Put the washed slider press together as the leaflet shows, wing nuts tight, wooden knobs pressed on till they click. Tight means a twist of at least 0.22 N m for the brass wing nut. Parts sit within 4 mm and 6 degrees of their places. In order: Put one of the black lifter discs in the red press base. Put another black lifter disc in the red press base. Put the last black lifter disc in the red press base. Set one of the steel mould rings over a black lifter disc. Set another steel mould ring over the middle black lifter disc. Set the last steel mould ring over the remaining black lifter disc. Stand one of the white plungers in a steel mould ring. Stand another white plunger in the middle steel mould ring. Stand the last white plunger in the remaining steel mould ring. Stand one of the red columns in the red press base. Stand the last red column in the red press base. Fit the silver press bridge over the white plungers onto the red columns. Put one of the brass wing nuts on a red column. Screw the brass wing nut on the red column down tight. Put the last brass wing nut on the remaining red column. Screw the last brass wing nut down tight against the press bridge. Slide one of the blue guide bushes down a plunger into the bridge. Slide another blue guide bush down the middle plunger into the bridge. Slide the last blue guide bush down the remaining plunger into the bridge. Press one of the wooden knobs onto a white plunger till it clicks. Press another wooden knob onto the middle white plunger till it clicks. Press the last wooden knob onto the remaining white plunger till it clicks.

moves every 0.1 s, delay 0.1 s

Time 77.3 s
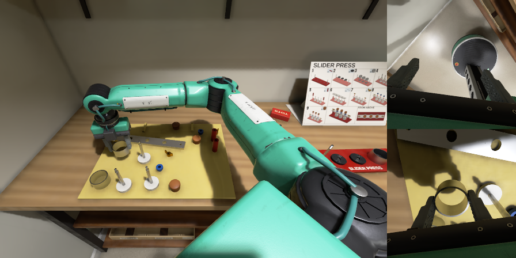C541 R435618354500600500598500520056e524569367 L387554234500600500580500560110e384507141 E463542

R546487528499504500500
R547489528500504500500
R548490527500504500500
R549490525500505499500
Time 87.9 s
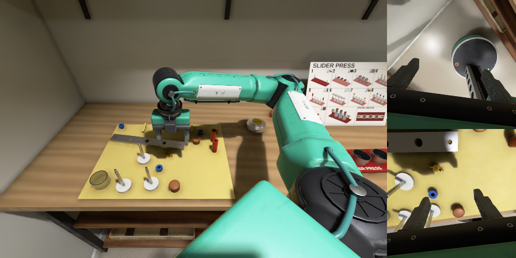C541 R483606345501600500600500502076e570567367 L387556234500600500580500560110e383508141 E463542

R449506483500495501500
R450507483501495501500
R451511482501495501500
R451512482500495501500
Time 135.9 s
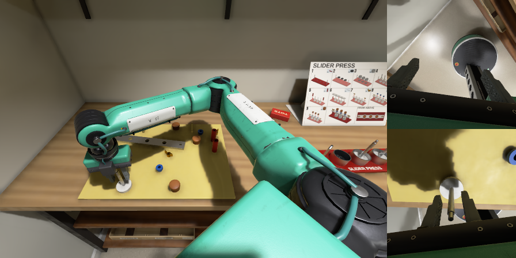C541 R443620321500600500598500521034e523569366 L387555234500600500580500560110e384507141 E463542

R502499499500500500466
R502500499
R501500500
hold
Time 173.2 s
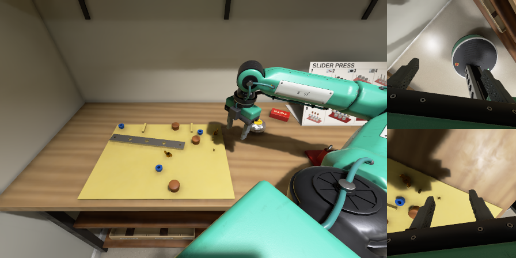C541 R539605360500600500556500417060e626560332 L386555235500600500580500560110e383507142 E463542

R447502507500516501500e452512543
R447503507501516501500e451509538
R447503506501516501500
R447505506500515501500
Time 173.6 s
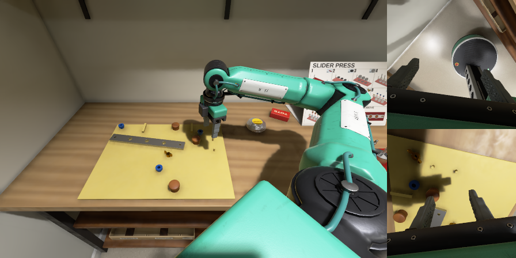C541 R515607363500600500534499406060e605566352 L386555234500600500580500560110e383507141 E463542

R447506507500514500500
R447507507500514500500
R448508507500513501500
R448509507501512501500
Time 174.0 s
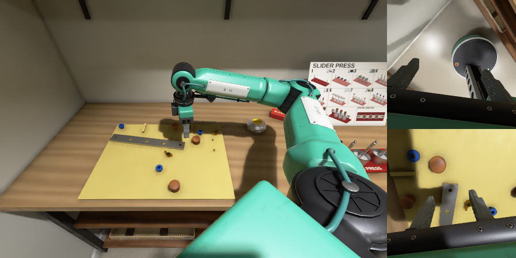C541 R492610367501600499512499401060e582570364 L387555234500600500580500560110e383507141 E463542

R448510507501511501500e450505511
R449510507501510501500
R453510507500509500500
R458512506500507500500
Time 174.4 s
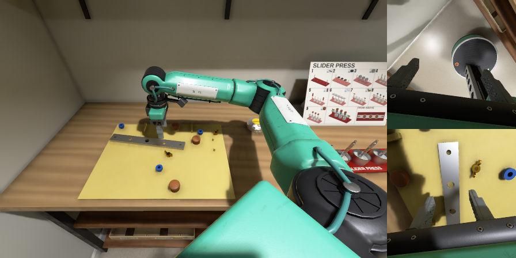C541 R468614370500600500495500400060e560573369 L387555234500600500580500560110e383507141 E463542

R467513505501505501500
R477513504501504501500
R488510503
R495506501
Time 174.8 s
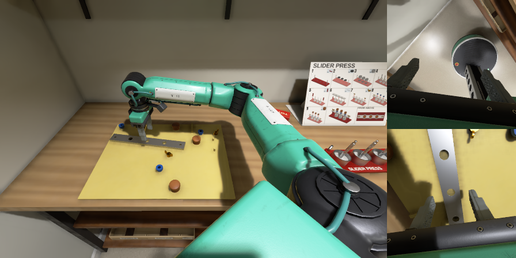C541 R453620372501600500486500401060e545575369 L387555234500600500580500560110e384507141 E463542

hold
R501500500
hold
hold
hold
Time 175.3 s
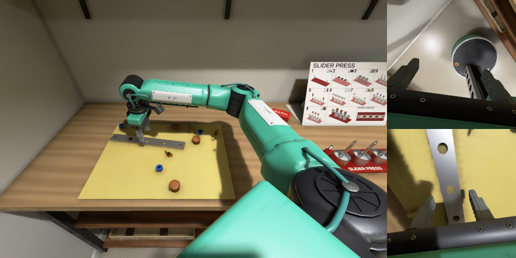C541 R451622373500600500485500401060e543576369 L387555234500600500580500560110e383507141 E463542

hold
hold
R502499500
hold
R502499499
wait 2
R501505500
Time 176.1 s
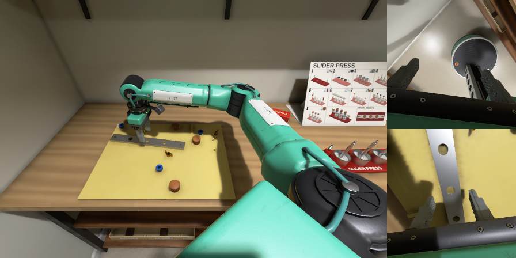C541 R452622373500600500486500401060e543576369 L387555234500600500580500560110e383507141 E463542

R501513501500501500500
R501519501
R500521500
R501516500
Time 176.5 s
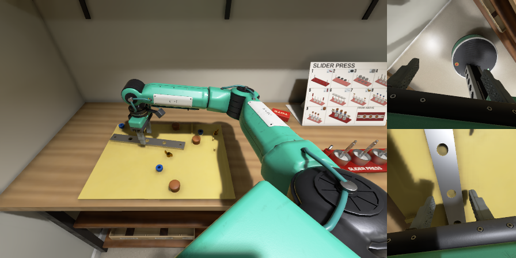C541 R452627373500600500485500401060e544579368 L387555234500600500580500560110e383507141 E463542

R501508500
R501503499
hold
hold
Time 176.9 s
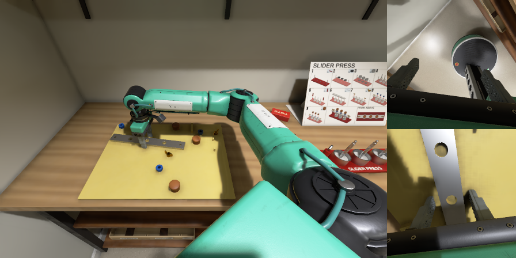C541 R452632373500600500485500401060e544581368 L387555234500600500580500560110e383507141 E463542

R501499500500500501468
hold
R501500500500500500500
hold
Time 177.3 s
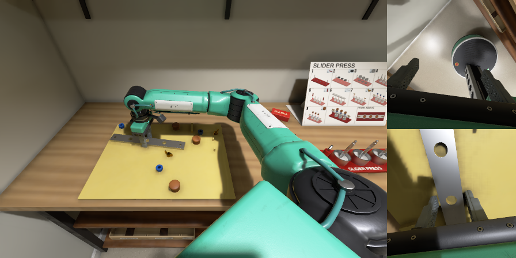C541 R452632373500600500485500401040e544581368 L387555234500600500580500560110e383507141 E463542

hold
hold
R502493499
R505485499500501500500
R514474499500503500500
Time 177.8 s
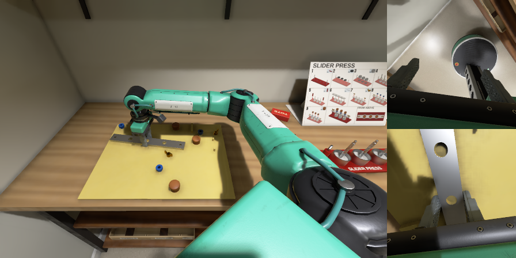C541 R452631373500600500485500401040e544581368 L387555234500600500580500560110e383507141 E463542

R526467497500506500500
R539469496500509500500
R549476495500512500500
R553481495500515500500
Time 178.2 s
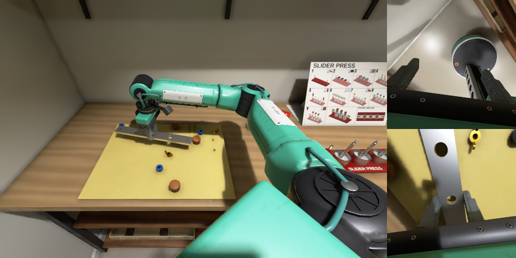C541 R462620372500600500476500403040e554576369 L387555234500600500580500560110e384507141 E463542

R554482495499517500500
R553483495499518500500
R552483495499519500500
R550484495500519500500
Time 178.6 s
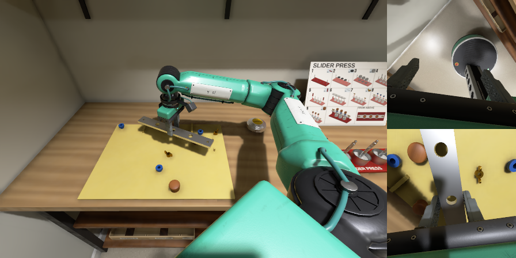C541 R485612370500600500453500412040e576573365 L387555234500600500580500560110e383507141 E463542

R548485495500519500500
R546486496499519500500
R544487496499519499500
R543488496500519499500
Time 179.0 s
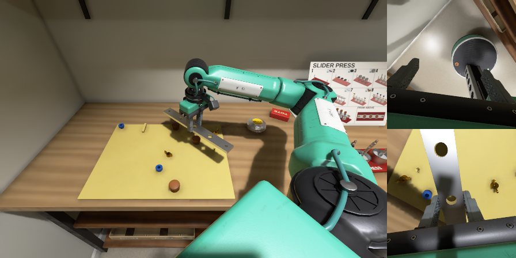C541 R506606368499600500429500429040e596569357 L387555234500600500580500560110e383507141 E463542

R542488496500519500500
R541489495500519500500
R540490495500519500500
R539490496500519500500
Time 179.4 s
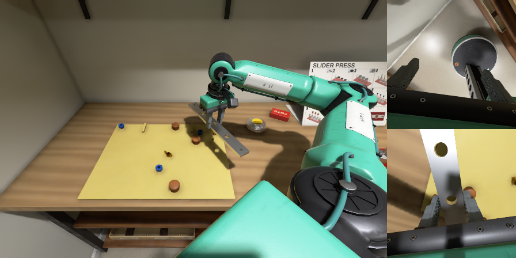C541 R524602367500600500412500453040e612564346 L386555234500600500580500560110e383507141 E463542

R538490496499518500500
R538491496499518500500
R538492496500519500500
R538492496500519500500
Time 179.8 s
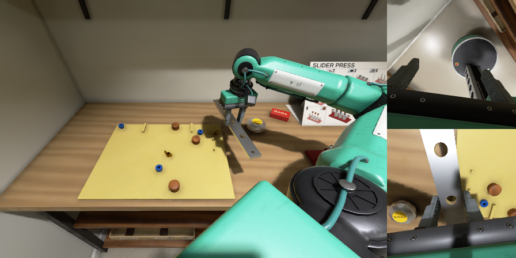C541 R541599365500600500402499480040e626560333 L386555234500600500580500560110e383507141 E463542

R538492496500519499500e521495469
R537493495500519499500e519496468
R537494495500518500500e518495466
R538494496500518500500e516494466
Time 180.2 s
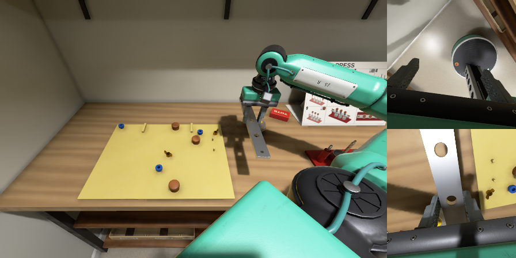C541 R557596364500600500400500510040e636557318 L386555235500600500580500560110e383507142 E463542

R538494496500519500500e514496467
R538494496500519500500
R538495496500519499500
R538495495500518499500
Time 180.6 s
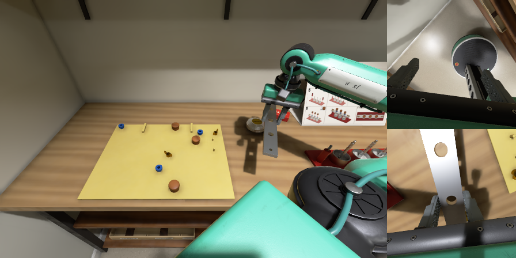C541 R574595362499600500407499538040e642555302 L386555235500600500580500560110e383507142 E463542

R539496495500518500500
R540496495500519500500
R540496495500519500500e505498471
R541497496500519500500e504500473
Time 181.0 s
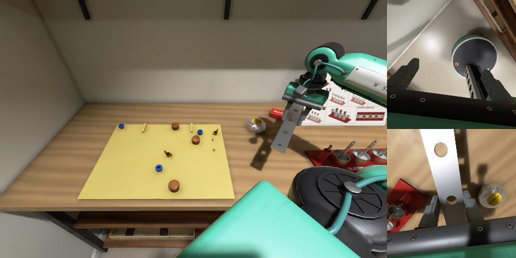C541 R591593361500600500422500563040e646552288 L386555235500600500580500560110e382507142 E463542

R542498496500519500500e503499474
R544498495500518499500e502497475
R545498494500518499500e501497477
R546499494501519499500e501499476
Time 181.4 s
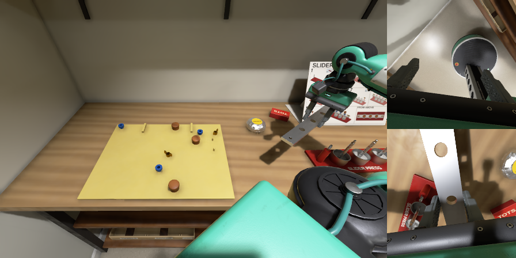C541 R610593359499600499443500582040e647551276 L386555235500600500580500560110e382507142 E463542

R548500494501519500500
R551501494500518500500
R553501494500518500500
R550502495500516499500e500501490
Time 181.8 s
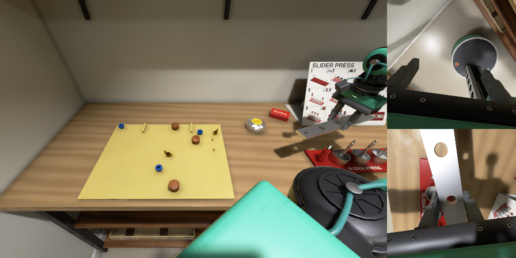C541 R631594357499600500469500595040e647551267 L386555235500600500580500560110e382507142 E463542

R546503495500513499500
R539504496500511499500
R532505496500508499500
R523506497500505500500
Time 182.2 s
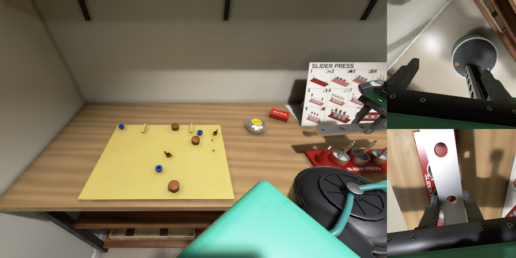C541 R651597355499600500490500600040e647551264 L386556235500600500580500561110e382507142 E463542

R515506498500503500500
R508504499500502499500
R503501499
R500499498
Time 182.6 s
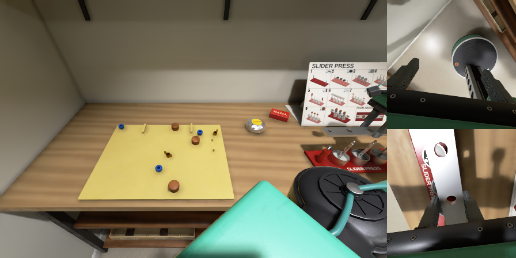C541 R659600355500600500496500600040e647552264 L386555235500600500580500560110e382507142 E463542

hold
hold
hold
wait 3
R498497499
